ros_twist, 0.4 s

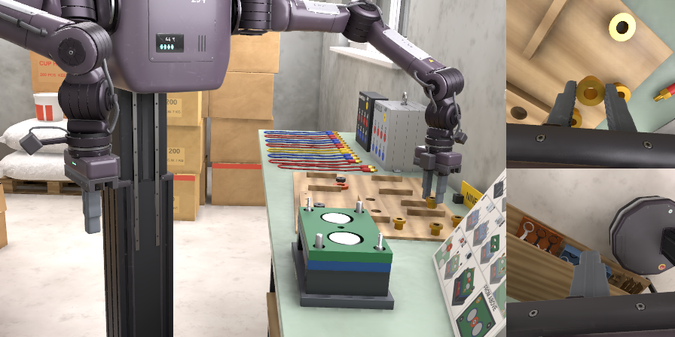R 370 -299 167, 0 0 -100, -100 0 0, 0. L 419 560 90, 0 0 -100, 99 -12 0, 31. Base. Camera 1185 -591 491, -77 58 -26, 60 80 3

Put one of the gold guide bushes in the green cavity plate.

right_twist: {linear: {x: 0.000, y: 0.000, z: 0.000}, angular: {x: 0.00, y: 0.00, z: 0.00}}
right_gripper: {position: 0.000}
left_twist: {linear: {x: 0.050, y: -0.209, z: 0.127}, angular: {x: 0.00, y: 0.00, z: 0.00}}
left_gripper: {position: 0.022}
cmd_vel: {linear: {x: 0.000, y: 0.000}, angular: {z: 0.000}}
